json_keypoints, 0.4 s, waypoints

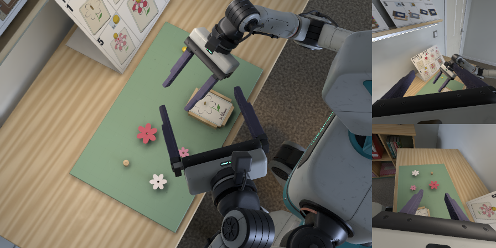R 476 69 136, 18 69 -71, 98 -22 3, 71. L 360 159 438, 71 -59 -38, -64 -77 2, 128. Camera 222 424 1235, 17 -26 -95, -81 -58 2
{"right": {"points": [454.1, -13.0, 220.2, 431.2, 79.3, 134.0, 519.9, 59.3, 137.1]}, "left": {"points": [275.2, 230.6, 483.6, 313.5, 102.3, 439.5, 407.4, 216.6, 436.8]}}

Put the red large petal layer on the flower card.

{"right": {"points": [499.4, 97.0, 165.2, 457.4, 172.1, 70.0, 548.3, 167.4, 69.7]}, "left": {"points": [275.4, 230.8, 483.6, 313.5, 102.4, 439.6, 407.6, 216.5, 436.8]}}
